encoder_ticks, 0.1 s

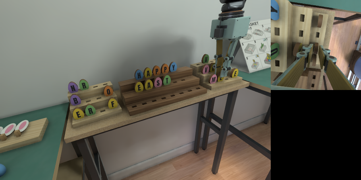R joints 23 53 84 0 43 67, 858 -356 875, 0 0 -100, -100 1 0, 21. Torso joints 143. Base. Camera 370 234 1144, 86 -24 -44, -32 -94 -11
2312,2652,3000,2046,2541,2814,21,143,0,0,2048

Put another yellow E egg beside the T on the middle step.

2312,2652,3000,2046,2542,2814,0,143,0,0,2048
